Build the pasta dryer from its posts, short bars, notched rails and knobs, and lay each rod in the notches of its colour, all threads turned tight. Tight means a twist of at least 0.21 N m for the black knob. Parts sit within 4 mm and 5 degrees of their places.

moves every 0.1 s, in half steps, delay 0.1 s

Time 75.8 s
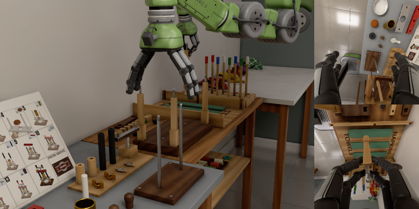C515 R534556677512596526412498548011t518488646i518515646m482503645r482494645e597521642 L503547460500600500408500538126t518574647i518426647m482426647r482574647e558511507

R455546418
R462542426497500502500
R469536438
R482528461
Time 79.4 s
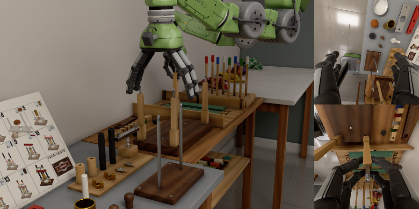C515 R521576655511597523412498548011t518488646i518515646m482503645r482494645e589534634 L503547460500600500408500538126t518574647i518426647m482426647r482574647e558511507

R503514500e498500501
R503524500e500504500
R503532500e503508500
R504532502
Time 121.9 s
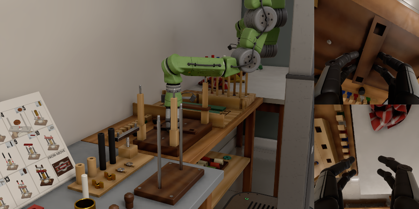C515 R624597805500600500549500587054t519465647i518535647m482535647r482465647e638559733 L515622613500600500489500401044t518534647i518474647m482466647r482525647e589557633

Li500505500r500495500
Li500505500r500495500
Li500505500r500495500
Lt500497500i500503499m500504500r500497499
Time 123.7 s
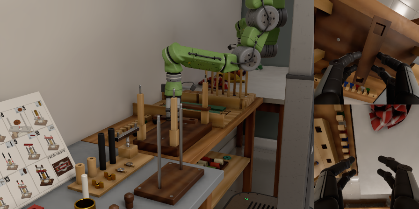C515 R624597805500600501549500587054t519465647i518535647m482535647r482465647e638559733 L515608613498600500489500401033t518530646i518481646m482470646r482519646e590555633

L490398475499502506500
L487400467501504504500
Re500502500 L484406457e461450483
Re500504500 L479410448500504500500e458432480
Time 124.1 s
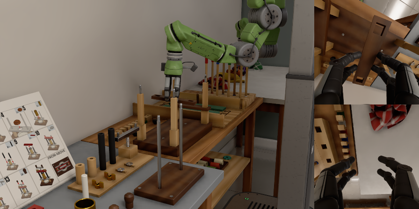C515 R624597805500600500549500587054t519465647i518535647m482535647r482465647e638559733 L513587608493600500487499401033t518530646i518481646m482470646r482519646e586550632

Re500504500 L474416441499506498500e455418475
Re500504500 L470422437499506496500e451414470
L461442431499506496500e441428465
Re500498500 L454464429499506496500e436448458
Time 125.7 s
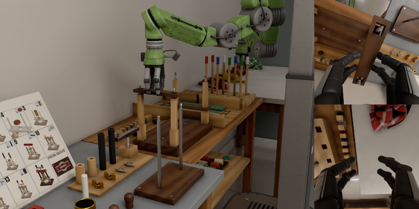C515 R624597805500600501549500587054t519465647i518535647m482535647r482465647e638559733 L497575581499600500479500402033t518530646i518481646m482470646r482519646e563530618

hold
L501506502499500498500
L501512502499502498500
L501516502
L500520500
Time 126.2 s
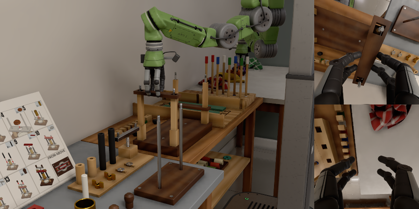C515 R624597805500600501549500587054t519465647i518535647m482535647r482465647e638559733 L497577582500600500479500402033t518530646i518481646m482470646r482519646e563531618

L502532499
L502544499
L503554500
L503558500
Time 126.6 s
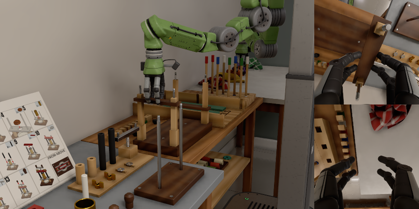C515 R624597805500600501549500587054t519465647i518535647m482535647r482465647e638559733 L497585581500600500478500402033t518530646i518481646m482470646r482519646e564534618

L502560499
L502560499
L503556500
L503554500
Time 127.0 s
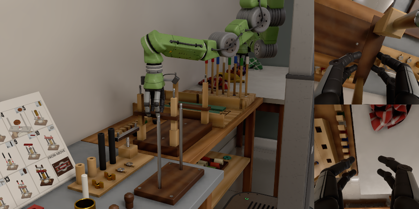C515 R624597805500600501549500587054t519465647i518535647m482535647r482465647e638559733 L497598582500600500478500402033t518530646i518481646m482470646r482519646e564539618

L500544500
L502532499
L503516500
L503504500
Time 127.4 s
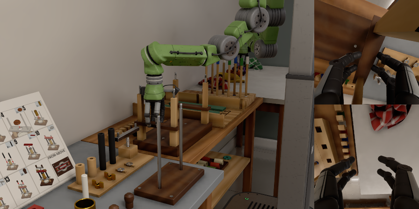C515 R624597805500600501549500587054t519465647i518535647m482535647r482465647e638559733 L497607581500600500479500402033t518530646i518481646m482470646r482519646e565542619

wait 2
Lt500494499i500510497m500509498r500490497
Lt500499500i500501500m500501500r500499500
Lt500501500i500499500m500499500r500501500
Lt500502500i500499500m500499500r500501500
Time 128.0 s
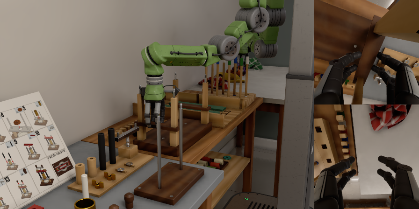C515 R624597805500600501549500587054t519465647i518535647m482535647r482465647e638559733 L497607582500600500479500402034t518531646i518481647m482469646r482520646e565543619

Lt500502500i500498500m500498500r500502500
Lt500503500i500498500m500497500r500502500
Lt500506500i500489500m500494500r500511500
Lt500504500i500487500m500496500r500513500
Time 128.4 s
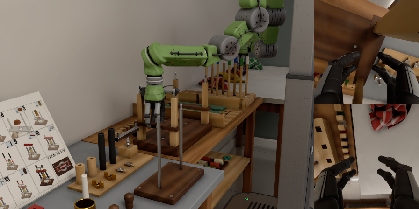C515 R624597805500600501549500587054t519465647i518535647m482535647r482465647e638559733 L497607582500600500478500402039t518533646i518478647m482467646r482522647e565543619

Lt500501500m500499500
Lt500498500m500501500
hold
hold
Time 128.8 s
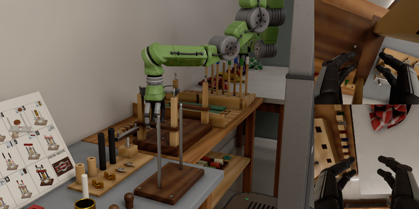C515 R624597805500600501549500587054t519465647i518535647m482535647r482465647e638559733 L497607582500600500479500402054t518536646i518466647m482464646r482534647e565543619

L502476499
L502450499
L502426499
L503416500
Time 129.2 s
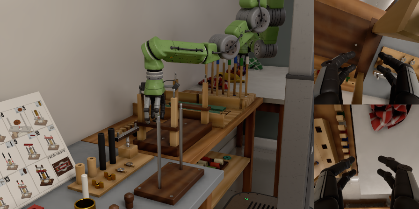C515 R624597805500600501549500587054t519465647i518535647m482535647r482465647e638559733 L497601582500600500478500402054t518535646i518465647m482464646r482535647e565541619

L503410500
L503410500
L502410499
L502412499
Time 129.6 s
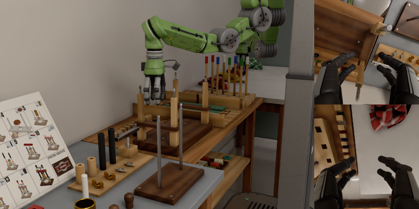C515 R624597805500600501549500587054t519465647i518535647m482535647r482465647e638559733 L497582582499600499479499402054t518535646i518465647m482464646r482535647e564535618

L501426502
L502446506502498499500i500501500m500501500r500499500
L500470523500492500500t500499500
L498488545498484501500t500498500m500502500
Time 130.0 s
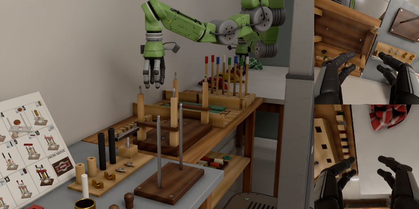C515 R624597805500600501549500587054t519465647i518535647m482535647r482465647e638559733 L497568583499600500480500402054t518535646i518466647m482465646r482535647e563528618

L495496568498478501500t500496500i500506499m500505500r500494499e515506529
L493496585500472503500t500498500i500502500m500502500r500498500e519502534
L489500593501466504500t500497499i500505499m500504499r500496499e515506534
L485506594501462504500t500499500i500501500m500501500r500500501
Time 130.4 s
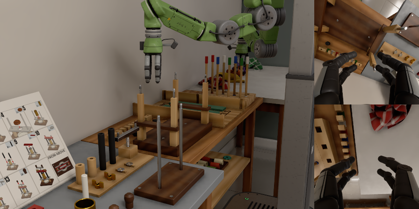C515 R624597805500600501549500587054t519465647i518535647m482535647r482465647e638558733 L495567598498600498497498400048t518532646i518469647m482468646r482531646e565528623

L478512589500462503500i500499500
L469520580501462502500t500499500i500499500m500501500r500500501
L463530570502462503500t500497500i500505500m500505500r500494499
L460536562502462503500t500498500i500502500m500502500r500498499
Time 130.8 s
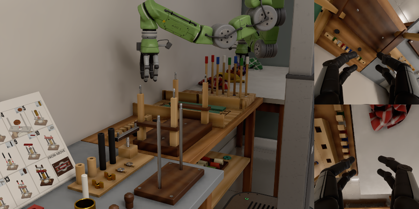C515 R624597805500600500549500587054t519465647i518535647m482535647r482465647e638559733 L490570616497600497525498403046t518531646i518469646m482469646r482531647e565532629

L459544555502462503500t500498500i500504500m500504500r500495499
L459550551504462502500i500499500m500500501r500501500
L457556542504462502500t500497499i500505499m500505499r500495499
L455562536504462502500t500499500i500500501m500501500r500500501
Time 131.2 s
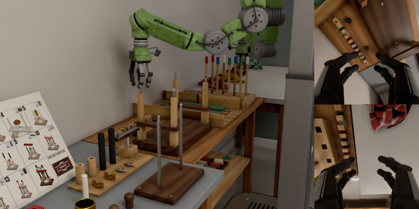C515 R624597805500600501549500587054t519465647i518535647m482535647r482465647e638559733 L481580628497600497551499414040t518528646i518473646m482472647r482527646e558538632

L456570532504462502500t500498500i500505500m500505499r500496500
L460576527503462500500t500500501i500500501m500499501r500501501
L463584521503462500500t500498500i500504499m500503500r500496499
L470590516504462499500t500499500i500499500m500499500r500501500
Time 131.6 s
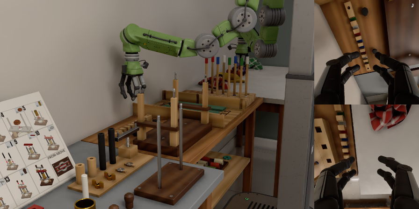C515 R624597805500600501549500587054t519465647i518535647m482535647r482465647e638559733 L472596635499600498573499431035t518527646i518476647m482475646r482525647e550542634

L480588511504466499500t500499500
L489580506503472500500m500499500r500501500
L496566501501482502500
L502548499502492503500
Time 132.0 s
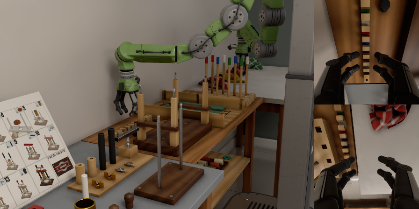C515 R624597805500600501549500587054t519465647i518535647m482535647r482465647e638559733 L468614638501600499586499450034t518525646i518475646m482475646r482525646e544542635

L503526498
L503510498
L500500497500500500500
hold
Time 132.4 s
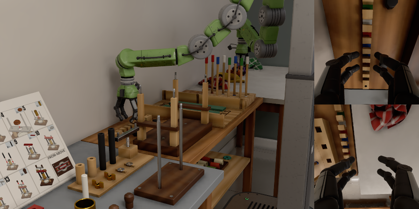C515 R624597805500600501549500587054t519465647i518535647m482535647r482465647e638559733 L467619638500600500587500451035t518525646i518475646m482475646r482525646e544543635

hold
L502500499
hold
hold
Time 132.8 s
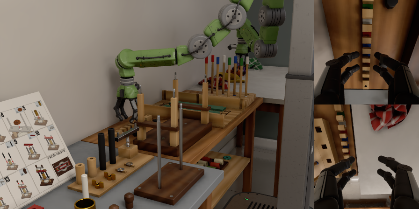C515 R624597805500600501549500587054t519465647i518535647m482535647r482465647e638559733 L467619638500600500587500451035t518525646i518475646m482475646r482525646e543543635

hold
L503512500
L501526502
L501532502
L502530499
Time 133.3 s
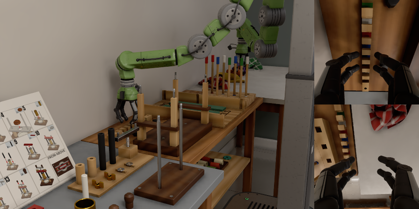C515 R624597805500600501549500587054t519465647i518535647m482535647r482465647e638559733 L468622638500600500587500451035t518525646i518475647m482475646r482525646e543542635

L502528499
L503524500
L503512500
hold
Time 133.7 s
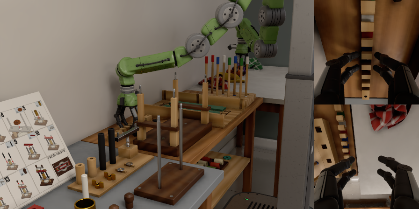C515 R624597805500600501549500587054t519465647i518535647m482535647r482465647e638559733 L467628638500600500587500451035t518525646i518475647m482475646r482525646e541542635

L502498499
Lt500498500i500503500m500502500r500498500
Lt500496500i500505500m500504500r500496500
Lt500496500m500504500
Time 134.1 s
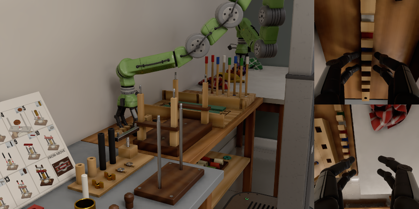C515 R624597805500600501549500587054t519465647i518535647m482535647r482465647e638559733 L468629638500600500587500451032t518524646i518476647m482476646r482524646e541542635

Lt500496500i500505500m500504500r500496500
Lt500496500i500505500m500504500r500496500
Lt500496500i500505500m500504500r500496500
Lt500496500i500499500m500504500r500496500
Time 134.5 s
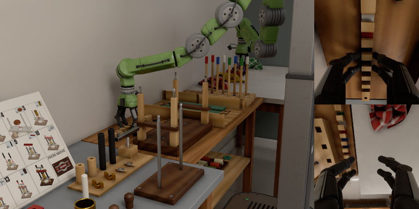C515 R624597805500600501549500587054t519465647i518535647m482535647r482465647e638559733 L467629638500600500587500451022t518519647i518481647m482481646r482519646e541542635

Lt500499500i500502499m500501500r500499500
Lt500488495i500519492m500517493r500483493
Lt500478489i500535482m500533483r500468484
Lt500470483i500543473m500541474r500459474
Lt500471484m500540475r500460475
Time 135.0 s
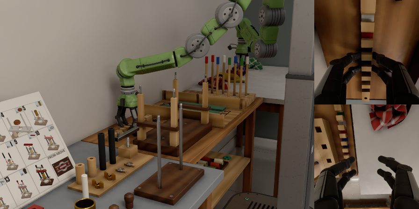C515 R624597805500600501549500587054t519465647i518535647m482535647r482465647e638559733 L468629638500600500587500451018t518517646i518483646m482483646r482517646e541542635

Li500541474
Lr500461476
hold
L502494499
L502480499
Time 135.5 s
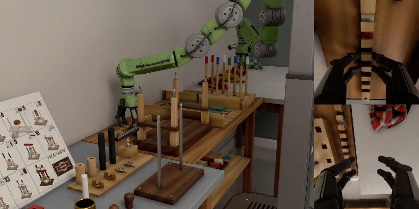C515 R624597805500600501549500587054t519465647i518535647m482535647r482465647e638559733 L468629638500600500587500451017t518516646i518483646m482483646r482517645e541542635

L502460499
L503440500
L503426500
L502416499
